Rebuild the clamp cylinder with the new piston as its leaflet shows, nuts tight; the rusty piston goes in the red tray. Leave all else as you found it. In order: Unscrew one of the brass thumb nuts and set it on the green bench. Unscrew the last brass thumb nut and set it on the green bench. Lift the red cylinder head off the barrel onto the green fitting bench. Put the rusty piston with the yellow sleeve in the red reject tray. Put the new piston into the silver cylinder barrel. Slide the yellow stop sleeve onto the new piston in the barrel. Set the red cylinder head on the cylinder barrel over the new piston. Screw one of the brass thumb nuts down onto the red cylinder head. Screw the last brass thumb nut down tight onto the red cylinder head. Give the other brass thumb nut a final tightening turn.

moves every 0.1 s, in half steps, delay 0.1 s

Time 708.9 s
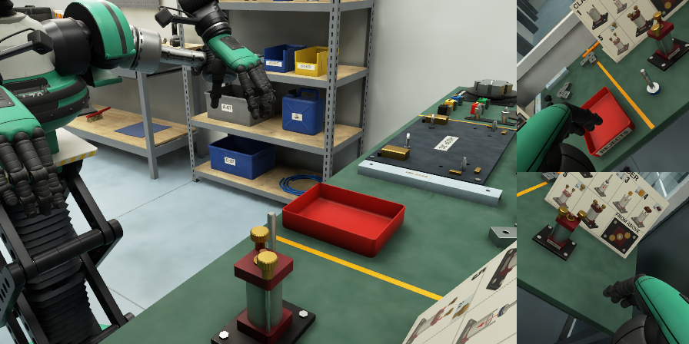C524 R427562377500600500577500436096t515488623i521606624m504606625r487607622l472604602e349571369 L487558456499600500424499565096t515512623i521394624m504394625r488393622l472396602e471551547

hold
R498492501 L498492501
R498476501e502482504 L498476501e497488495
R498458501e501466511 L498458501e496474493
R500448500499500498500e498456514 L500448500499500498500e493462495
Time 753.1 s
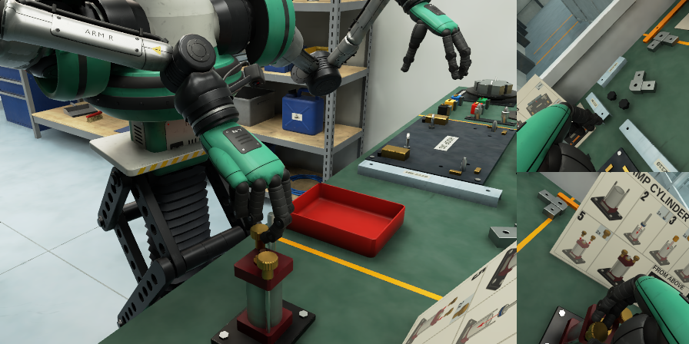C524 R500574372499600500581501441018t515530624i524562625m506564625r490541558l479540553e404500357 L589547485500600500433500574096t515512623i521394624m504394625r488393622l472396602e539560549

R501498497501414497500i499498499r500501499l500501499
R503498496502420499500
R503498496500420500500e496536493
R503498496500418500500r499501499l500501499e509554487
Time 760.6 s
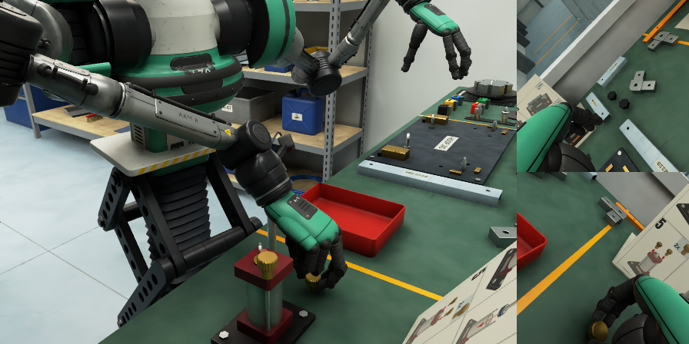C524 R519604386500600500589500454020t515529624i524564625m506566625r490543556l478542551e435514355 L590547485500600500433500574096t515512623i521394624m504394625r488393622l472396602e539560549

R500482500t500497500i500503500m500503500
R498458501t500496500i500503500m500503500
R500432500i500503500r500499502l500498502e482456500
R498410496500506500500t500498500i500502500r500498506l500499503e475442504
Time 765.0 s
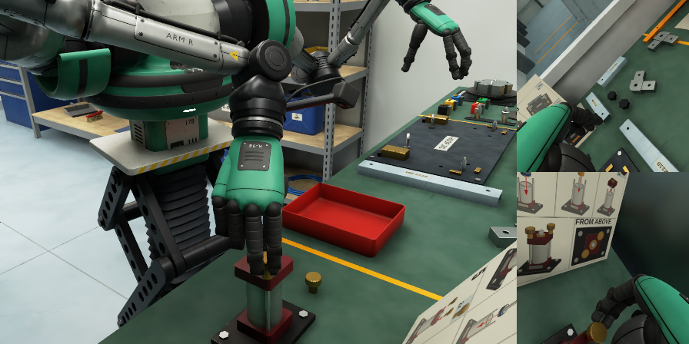C524 R502575357500600500492500400021t515526624i524562626m507563626r490540566l479539560e427500357 L590547485500600500433500574096t515512623i521394624m504394625r488393622l472396602e539559549

R498498501500400500500t501512497i499496498m499493498r500500497l500500497
R498498501500380500500t500513496i499494498m500493497l501500497e383520498
R497498499499378498500t500514496i499493498m500493497r500500497e386526505
R497498499501388497500r500500497l501501498
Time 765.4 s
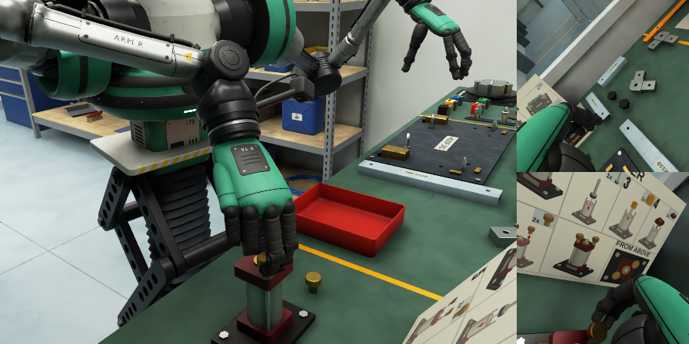C524 R503575357499600500550501413018t517529624i524562625m506561625r490540563l479539557e411501356 L590547485500600500433500574096t515512623i521394624m504394625r488393622l472396602e539560549

R497498499501402497500t498513497l501500498
R497498499501410497500r500500497l500500498e457514508
R497498499499414498500
R499498498499418498500m500492497r500501497l500500498e487528497
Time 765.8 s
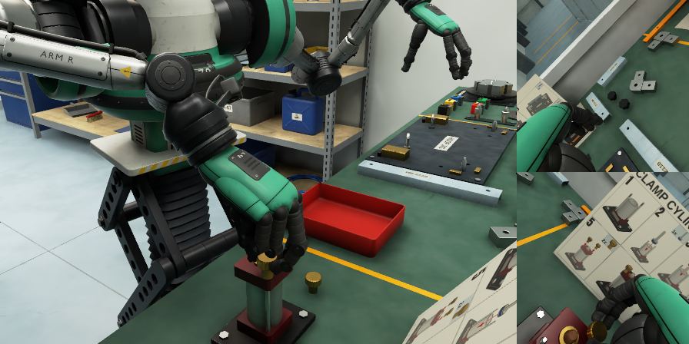C524 R503575357499600500595501468017t516530624i524562625m506562625r490540560l479540555e397505358 L590547485500600500433500574096t515512623i521394624m504394625r488393622l472396602e539560549

R498498496502418499500e499554489
R498498496502414499500t498512496r500501498l500501498e513564487 Le500500500
R498498496502408499500e533560486
R496500497500398500500
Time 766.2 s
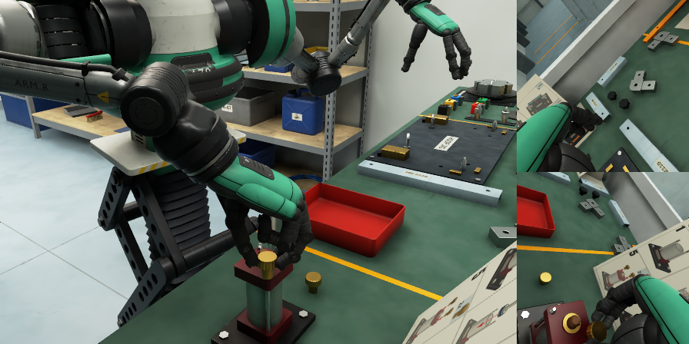C524 R503575357499600499597501525017t516530624i524562625m506562626r490541557l479540552e397513356 L590547485500600500433500574096t515512623i521394624m504394625r488393622l472396602e539559549

R496500497500386500500m499491496r499501499l500501499
R498498496500378500500
R498498496503376501500
R499500498501374502500e620502503
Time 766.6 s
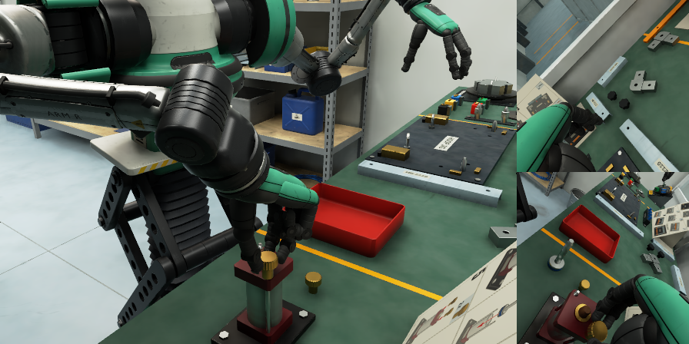C524 R503575357500600499553501585017t516530624i524562625m506562626r490542556l478542551e411520353 L590547485500600500433500574096t515512623i521394624m504394625r488393622l472396602e539559549

R499500498501374502500t498510497r500501499e618490513
R499498498499374503500
R499498498499374503500e593484525
R500498500498374501500e580468525
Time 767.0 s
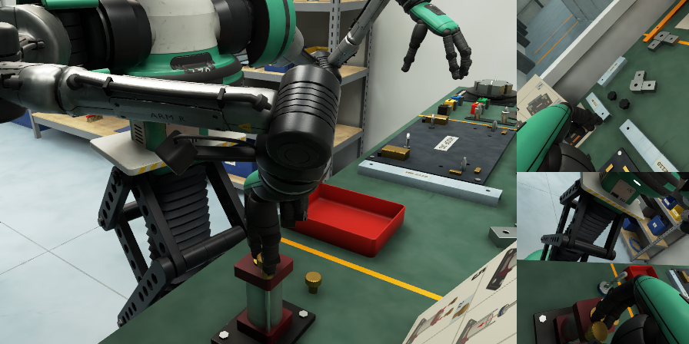C524 R502575357501600500470500595017t515530624i524562625m505562626r490543556l478542551e434520355 L590547485500600500433500574096t515512623i521394624m504394625r488393622l472396602e539559549

R500498500498374501500e564448526
R500498500499400503500
R500498500499446503500
hold
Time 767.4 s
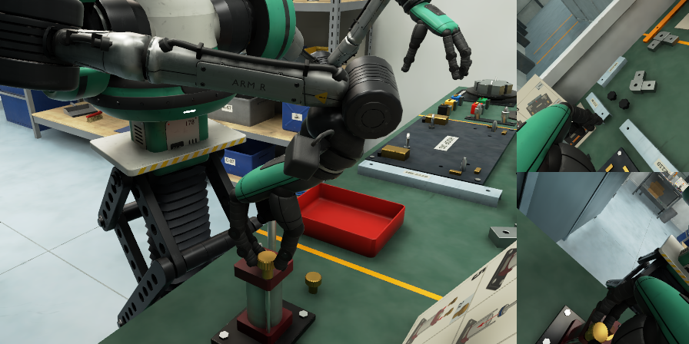C524 R502575357501600500410501543017t515529624i524561625m505561625r490543556l478542551e446513359 L590547485500600500433500574096t515512623i521394624m504394625r488393622l472396602e539560549

hold
R500498500498504501500t499510498i499496499m500494498
R500498500500510500500t500503499i500499499m500498499
R500496500500522500500t500499500i500501500m500501500
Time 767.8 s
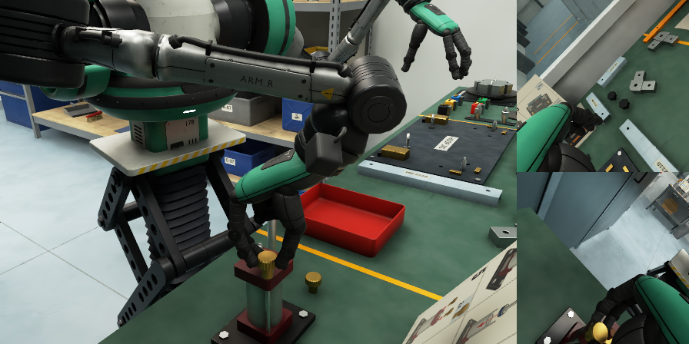C524 R502575357500600500407500537018t514529624i524561625m505561625r490543556l478542551e447513359 L590547485500600500433500574096t515512623i521394624m504394625r488393622l472396602e539560549

R500494500500538500500t500499500i500501500m500501500
R500496500500570500500t500498500i500502500m500501500e478504491
R500498500500598500500t500498500i500502500m500502500
R499500498500614500500t501495500i500506500m500506499r500499501l500499501e440506479
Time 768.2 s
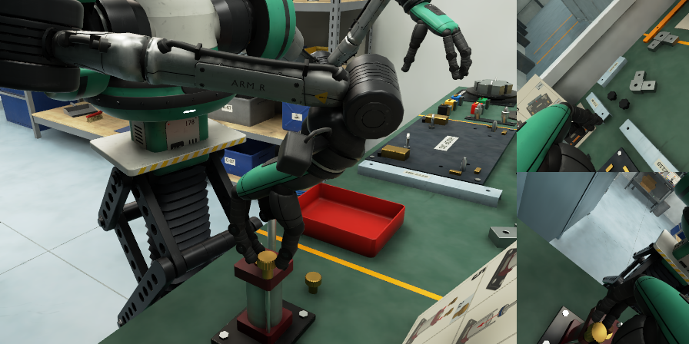C524 R502574357500600500421500561022t514527624i524563625m506564626r490543556l478542551e445514358 L590547485500600500433500574096t515512623i521394624m504394625r488393622l472396602e539560549

R497500499502618499500t501497500m500506499r500497503
R497498499502620499500t501499500i500504500r500498506l501498505e406500478
R497498499502620499500m501501500l501499504
R499498498502620499500r500500503e386492492
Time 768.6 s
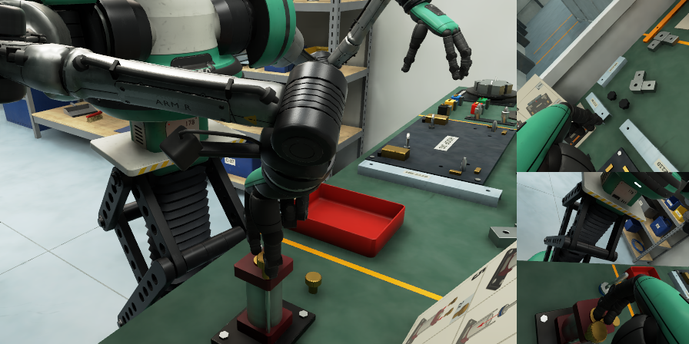C524 R502575357499600499489501599031t515523624i524569625m506570625r490540559l478540553e430515354 L590547485500600500433500574096t515512623i521394624m504394625r488393622l472396602e539560549

R497500499501620497500r500501504l500500502
R498498501501620497500e387484507
R498498501501618497500r500500502l500500502
R501498502501606497500r500500502
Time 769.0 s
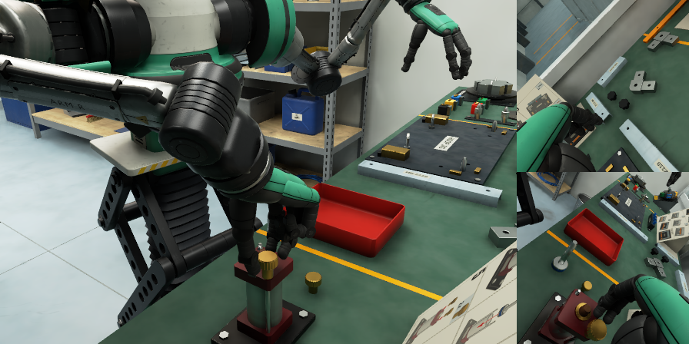C524 R502575357499600499566501575031t515524624i524569625m507570625r490541564l478540557e409513354 L590547485500600500433500574096t515512623i521394624m504394625r488393622l472396602e539560549

R501498502501596497500l500500502
R499500503499588498500r500500501e461470515
R499500503500584500500l501500501e476482510
R500498504500582500500e486506503
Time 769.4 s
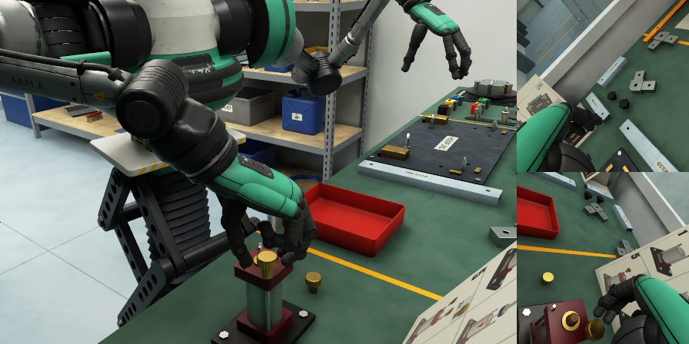C524 R502575357499600500599501515031t515524624i524569625m507570625r490541566l478540559e397509357 L590547485500600500433500574096t515512623i521394624m504394625r488393622l472396602e539560549

R499502503500584500500
R502498499499590498500
R502500499500594500500
R503500501498604501500
